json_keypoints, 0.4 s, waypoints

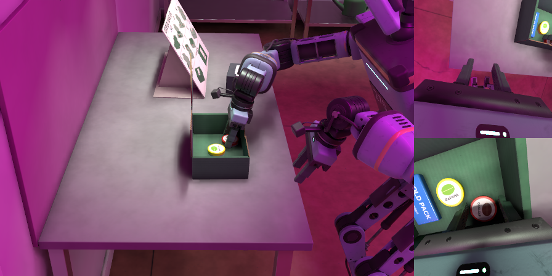R 564 -103 19, 28 -2 -96, -7 -100 0, 63. L 436 271 159, 36 -22 -90, -13 -97 19, 40. Base. Camera 751 1245 888, -7 -84 -54, -100 8 2
{"right": {"points": [530.5, -100.6, 133.9, 567.0, -61.7, 18.7, 561.1, -144.4, 18.7]}, "left": {"points": [392.8, 297.5, 267.5, 432.3, 241.7, 164.4, 440.3, 299.7, 153.3]}, "base": [0.0, 0.0, 0.000]}

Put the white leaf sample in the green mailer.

{"right": {"points": [530.4, -100.6, 154.4, 566.9, -61.7, 39.2, 561.0, -144.4, 39.2]}, "left": {"points": [392.4, 297.6, 267.8, 431.9, 241.8, 164.8, 440.0, 299.8, 153.7]}}
